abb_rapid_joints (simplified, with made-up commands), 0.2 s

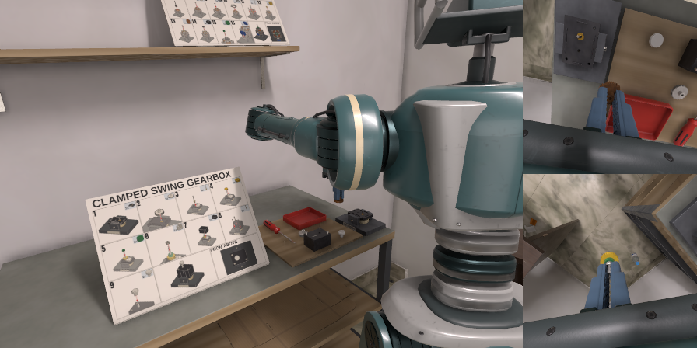R joints 105 31 -120 99 -79 67 -118, 462 -133 133, -1 0 -100, -2 100 0, 5. L joints 92 35 -107 95 -90 74 -86, 478 149 113, 1 0 -100, -56 83 -1, 10. Torso joints 480. Base. Camera -549 346 530, 95 6 -30, 5 -100 -6
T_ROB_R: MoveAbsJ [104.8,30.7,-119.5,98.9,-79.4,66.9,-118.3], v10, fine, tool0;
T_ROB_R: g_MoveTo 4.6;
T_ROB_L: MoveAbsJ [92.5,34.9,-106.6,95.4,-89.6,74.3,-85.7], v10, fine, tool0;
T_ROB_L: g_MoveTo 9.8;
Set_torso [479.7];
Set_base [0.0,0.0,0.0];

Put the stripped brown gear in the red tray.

T_ROB_R: g_MoveTo 0.0;
T_ROB_L: MoveAbsJ [92.5,40.7,-106.7,94.2,-89.5,74.6,-92.8], v300, fine, tool0;
T_ROB_L: g_MoveTo 0.0;
Set_base [-0.2,0.1,0.0];
